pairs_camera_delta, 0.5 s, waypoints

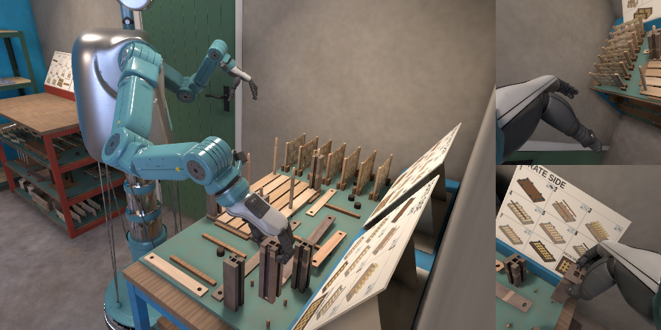R 49 165 637, 14 79 59, 80 27 -54, 31, tips 15 22 124, 21 68 125, 4 69 125. L -22 -292 1397, -2 91 42, -93 15 -35, 96, tips 15 12 123, 21 -106 124, 4 -106 125. Base. Camera 655, 2 -90 -43

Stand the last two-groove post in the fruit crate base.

R: position x=+25 y=-103 z=+40 rotation rx=+0.1 ry=-0.1 rz=+0.0 grip=-15 thumb thumb_x=+1 thumb_y=+13 thumb_z=-3 index index_x=-1 index_y=-7 index_z=-2 middle middle_x=+0 middle_y=-4 middle_z=-2 | L: position x=+0 y=+0 z=+0 index index_x=+0 index_y=+0 index_z=+0 | base forward=+0 left=+0 turn_left=+0.0
